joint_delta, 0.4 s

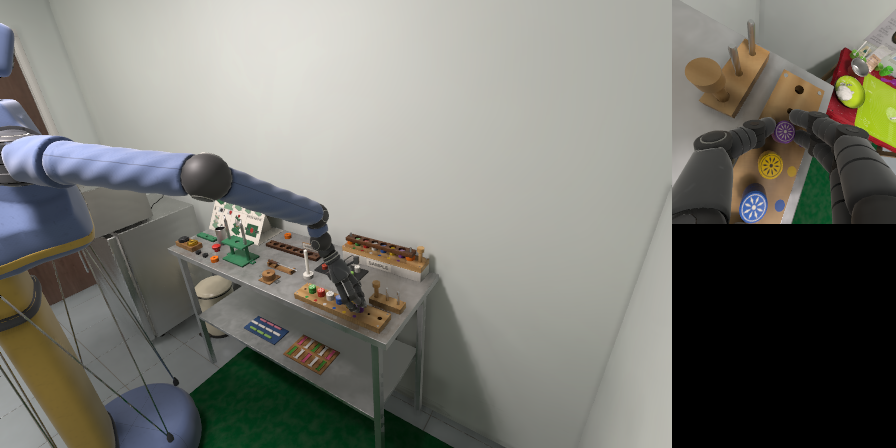R joints 84 52 -121 70 -57 -27 -107, 831 -741 907, 18 -54 -82, -78 -58 21, 20, tips 0 -22 176, 15 16 176, -15 24 178. Torso joints 908. Base. Camera 197 -1514 1702, 53 73 -43, 79 -61 -8

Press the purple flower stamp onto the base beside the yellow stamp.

R504503501504495499501501t500499500i500501500m500501500 B500500500
